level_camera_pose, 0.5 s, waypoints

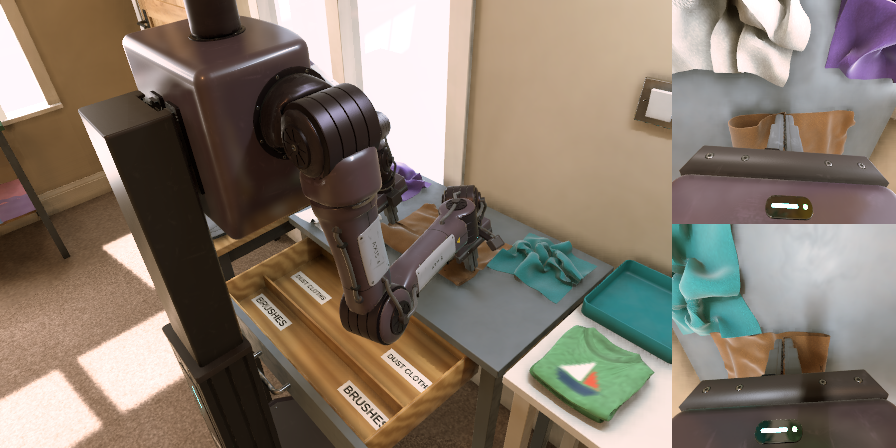R 241 783 863, 19 97 15, -77 24 -59, 3. L 77 784 1071, 19 97 15, 77 -24 59, 2. Base. Camera 1613, -6 59 80, 100 10 0
R560696466519597515423524441003 L519696518519597515577476559002 B500500500

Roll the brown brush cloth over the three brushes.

R561698466517598513423521439004 L521698519516598513577479560003 B501499500
